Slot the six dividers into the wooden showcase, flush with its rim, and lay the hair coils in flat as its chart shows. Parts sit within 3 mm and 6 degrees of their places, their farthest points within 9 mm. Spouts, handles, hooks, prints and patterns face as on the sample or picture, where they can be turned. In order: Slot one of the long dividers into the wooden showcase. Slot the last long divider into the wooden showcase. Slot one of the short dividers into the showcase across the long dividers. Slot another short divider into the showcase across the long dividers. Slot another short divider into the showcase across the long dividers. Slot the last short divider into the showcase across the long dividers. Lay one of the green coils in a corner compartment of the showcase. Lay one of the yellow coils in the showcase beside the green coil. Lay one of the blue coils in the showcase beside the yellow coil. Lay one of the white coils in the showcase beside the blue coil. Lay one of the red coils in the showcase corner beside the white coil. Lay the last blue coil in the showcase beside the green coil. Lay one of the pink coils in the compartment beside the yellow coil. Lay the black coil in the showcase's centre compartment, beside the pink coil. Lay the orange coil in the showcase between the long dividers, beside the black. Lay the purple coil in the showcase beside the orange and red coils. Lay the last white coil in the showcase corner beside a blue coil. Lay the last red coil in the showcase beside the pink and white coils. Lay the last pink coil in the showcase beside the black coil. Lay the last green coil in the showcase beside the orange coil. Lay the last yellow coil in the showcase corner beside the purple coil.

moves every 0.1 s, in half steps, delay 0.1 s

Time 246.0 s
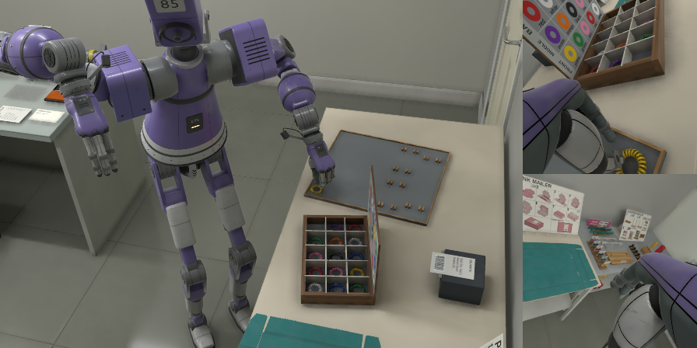C540 R399709522500600500543500410096t515488623i521606624m504606625r487607622e334684591 L525840639500600500452500588004t515467624i516439625m507457574r490460566e496769730

L497528499
L500526500
L500522500
L500516500
hold
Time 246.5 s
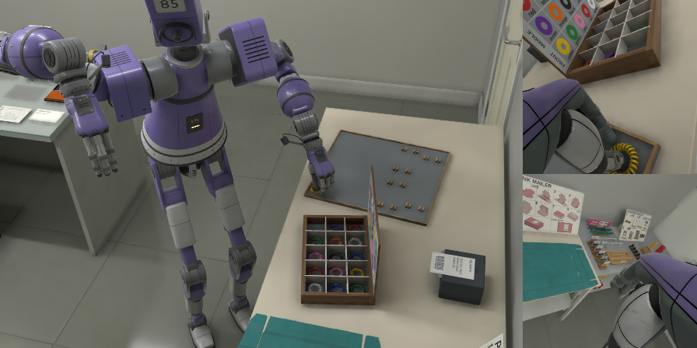C540 R399709522500600500543500410096t515488623i521606624m504606625r487607622e334684591 L525846639500600500452500588004t515467624i516439625m507457574r490460566e494773728

hold
Lt500498500i500501500
Lt500496500i500504500
Lt500496500
Lt500498500i500502500
Lt501496499i501503499m500500499r500500499
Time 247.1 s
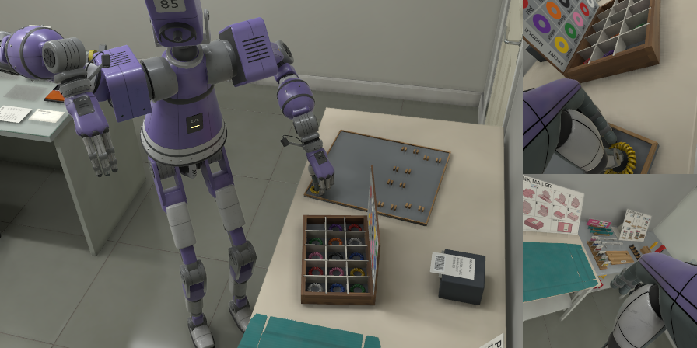C540 R399709522500600500543500410096t515488623i521606624m504606625r487607622e334684591 L525847639500600500452500588000t515464624i516442625m507457574r490460566e494773728

Li501504499m500500497r500500497
hold
Lm500500497r500500497
Lt500497499m500500497r500499498
L500494500r500499498
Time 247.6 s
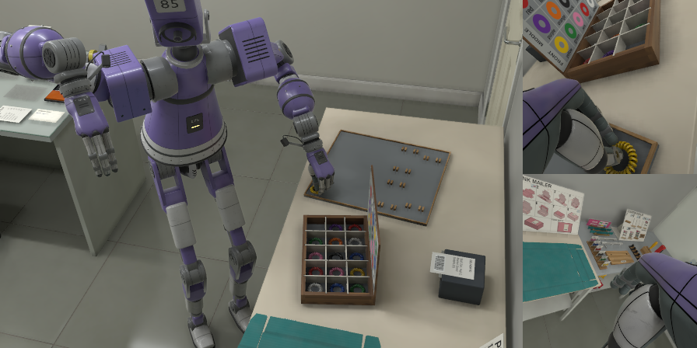C540 R399709522500600500543500410096t515488623i521606624m504606625r487607622e334684591 L525847639500600500452500588000t515463624i516444625m507456571r490460563e494773728

L500484500
L500468500
L500458500
L500470500
hold
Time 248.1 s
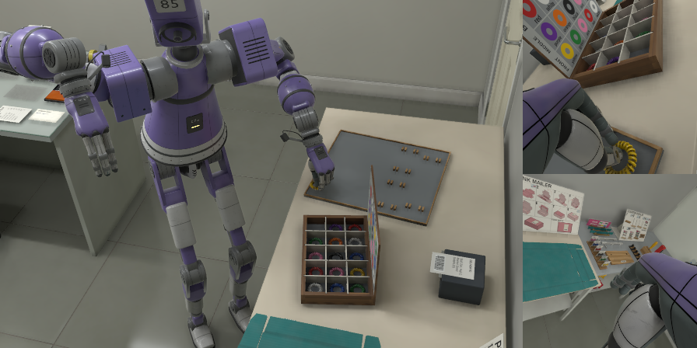C540 R399709522500600500543500410096t515488623i521606624m504606625r487607622e334684591 L524841639500600500452500588000t515463624i516444625m507456569r490459561e495770730

hold
hold
L502480495494496496500
L503460483486492494500
L505458460480488490500
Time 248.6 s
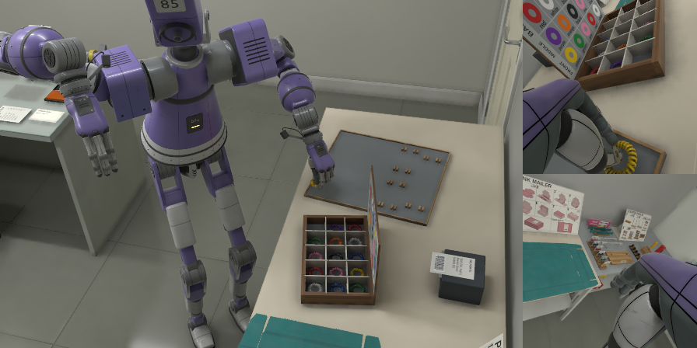C540 R400709522500600500543500410096t515488623i521606624m504606625r487607622e334684591 L525838639501600499451502587000t515463624i516444625m507456569r490459561e494770730

L509468436474486488500
L507482419471486487500
L504494409473486486500
L497500403475486485500
L489502401476488487500
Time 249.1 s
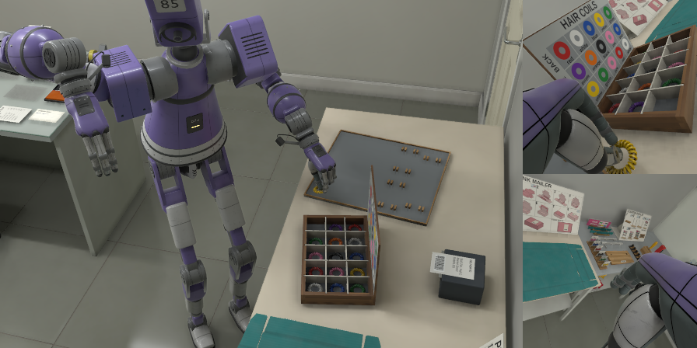C540 R399709522500600500543500410096t515488623i521606624m504606625r487607622e334684591 L526831621512597477442526577000t515463624i516444625m507456569r490459561e481786721

L481502402485492492500e470564417
L478504406e505550424
L483512428e519532444
L487520451e517518463
L492516475
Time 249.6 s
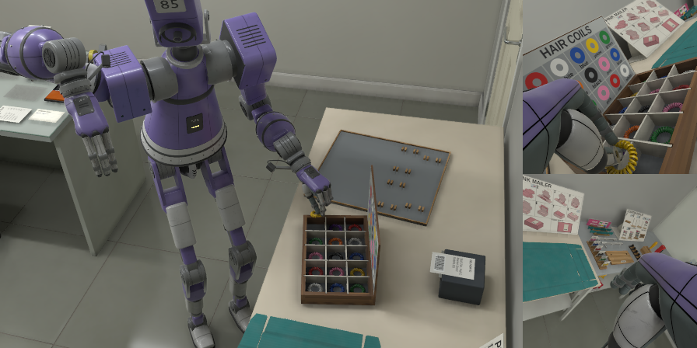C540 R399709522500600500543500410096t515488623i521606624m504606625r487607622e334684591 L522832596520593468439537570000t515463624i516444625m507456569r490459561e475802701

hold
hold
hold
L501514502
L498528501
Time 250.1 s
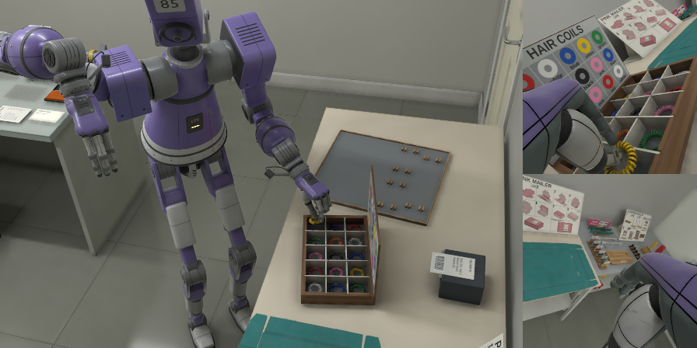C540 R399709522500600500543500410096t515488623i521606624m504606625r487607622e334684591 L521834593519593468439537570000t515463624i516444625m507456569r490459561e476803698

L498534501e504500503
L500532500e516498506
L501526502
L500518500
L500512500
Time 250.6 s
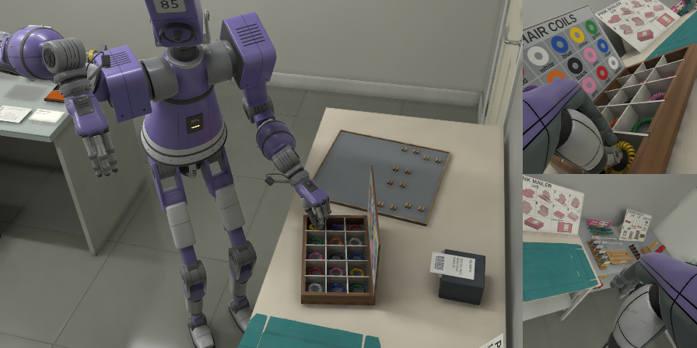C540 R399709522500600500543500410096t515488623i521606624m504606625r487607622e334684591 L521842593519593467440537570000t515463624i516444625m507456569r490459561e477803699

L500506500
L500502500t500499500i500501500m500500501r500500501
Lt500502500i500498500m500500502r500501503
Lt500504500i499497500m499499504r500501505
Li499497500
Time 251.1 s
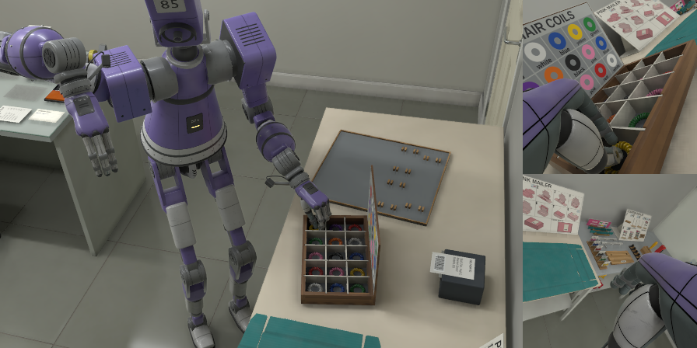C540 R399709522500600500543500410096t515488623i521606624m504606625r487607622e334684591 L521843593519593468440537570000t515463624i516443625m507456570r490459562e476803698

Lm500500502
Lm500500502
hold
Lt500500501m500500501
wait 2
L500482500
L500460500
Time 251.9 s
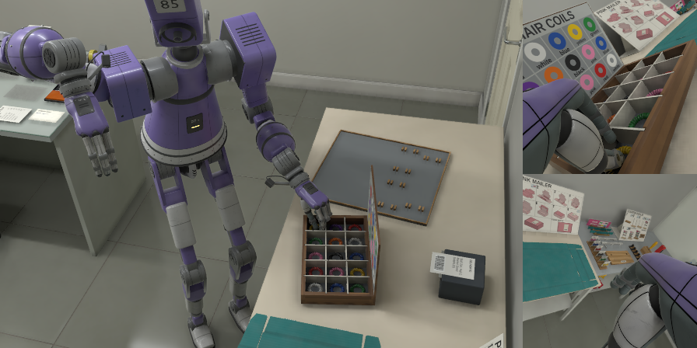C540 R399709522500600500543500410096t515488623i521606624m504606625r487607622e334684591 L521843593519593468440537570004t515467625i516440625m506456574r490460566e476803698

L504436500503502501500
L507424501506504504500
L513414498513510509500
L518416496521514512500t500502500i500498500
L521418497527518514500t500508500i500492500
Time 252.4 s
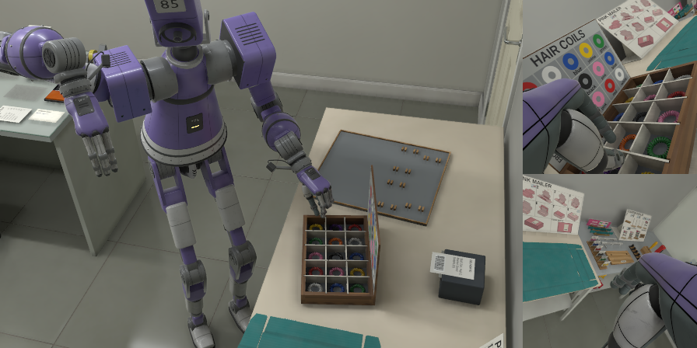C540 R399709522500600500543500410096t515488623i521606624m504606625r487607622e334684591 L522827593516595471441532574004t515467625i516440625m506456574r490460566e487802698

L521418498529518515500t500509500i500491500
L521416498529518515500i499493500e621464434
L520418499528518515500
L521418498527518514500
L521420497527518514500e591442427
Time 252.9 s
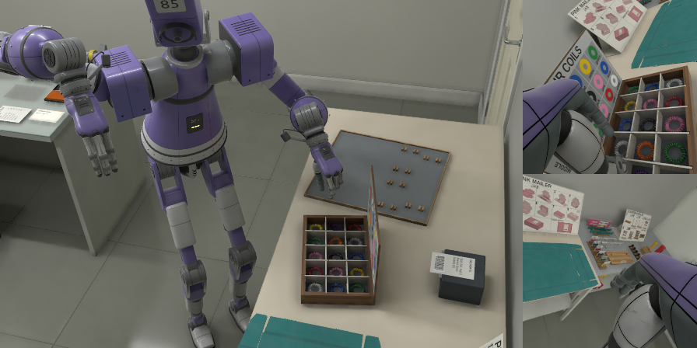C540 R399709522500600500543500410096t515488623i521606624m504606625r487607622e334684591 L527806593501600495452505587017t515475625i515431625m506456574r490460566e517794684

L517432498524514513500e582434444
L513450500518510509500e562438467
L509472500510506506500e535462485
hold
hold
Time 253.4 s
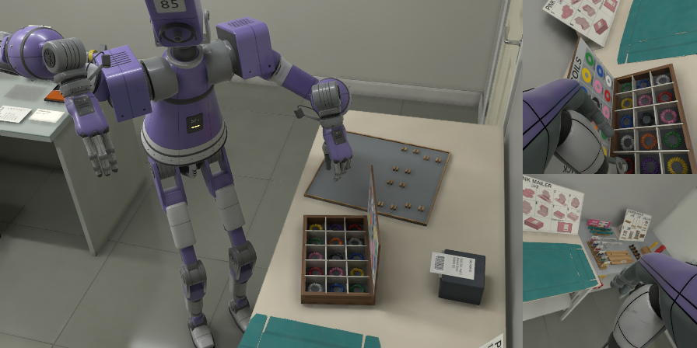C540 R399709522500600500543500410096t515488623i521606624m504606625r487607622e334684591 L531790594493599513462485591017t515476625i515431625m506456574r490460566e535780671

L499500498
hold
hold
hold
hold
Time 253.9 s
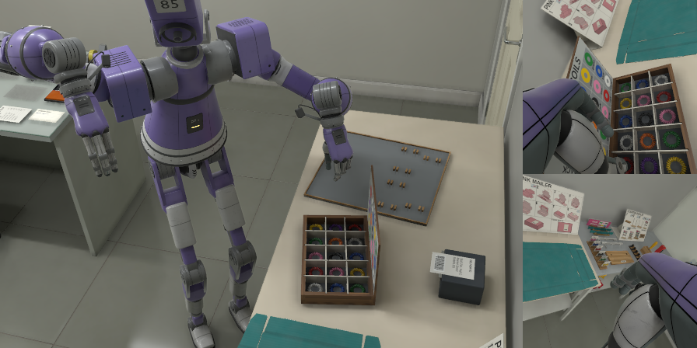C540 R399709522500600500543500410096t515488623i521606624m504606625r487607622e334684591 L530790594493599513463485591017t515476625i515431625m506456574r490460566e535780671

hold
hold
hold
hold
hold
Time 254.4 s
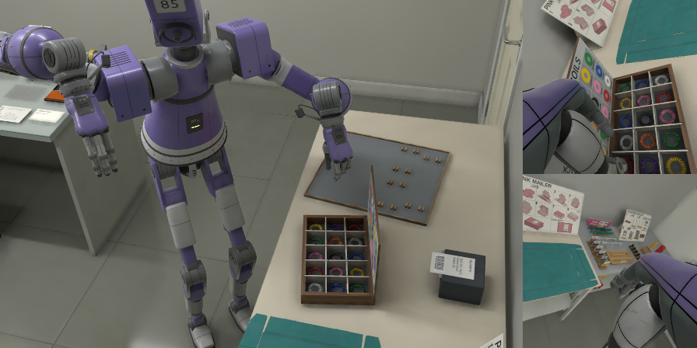C540 R399709522500600500543500410096t515488623i521606624m504606625r487607622e334684591 L530790594493599513463485591017t515476625i515431625m506456574r490460566e535780671

done
